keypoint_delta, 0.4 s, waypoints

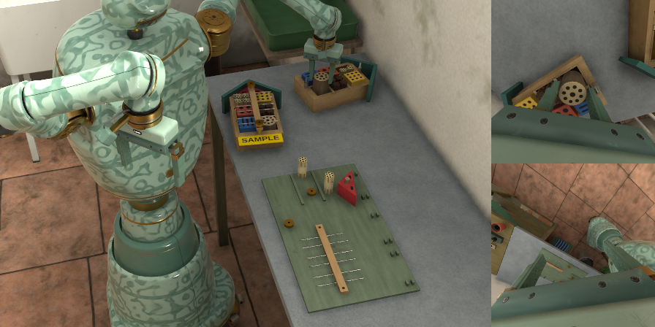R -189 806 886, 0 100 1, -87 -1 49, 110. L 218 1158 1691, 0 100 0, -93 0 36, 50. Base. Camera 1262, -1 67 74, 100 2 0

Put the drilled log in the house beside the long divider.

R500500500 L500509499506501499494501503 B500500500
